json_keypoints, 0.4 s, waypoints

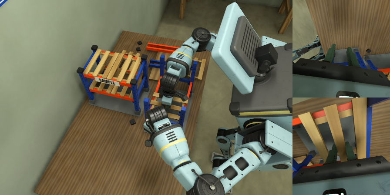R 480 69 170, 0 0 -100, 0 100 0, 25. L 476 301 233, 0 1 -100, 94 -35 0, 35. Base. Camera 353 724 1198, 20 -54 -82, -95 -30 -4
{"right": {"points": [480.0, 69.3, 289.6, 480.4, 46.5, 169.6, 480.5, 91.4, 169.5]}, "left": {"points": [475.5, 299.9, 352.6, 501.1, 291.1, 232.6, 450.0, 310.1, 232.6]}, "base": [0.0, 0.0, 0.000]}

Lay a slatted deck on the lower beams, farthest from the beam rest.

{"right": {"points": [480.1, 68.4, 281.2, 480.6, 58.0, 161.3, 480.6, 78.1, 161.2]}, "base": [0.1, 0.0, 0.000]}
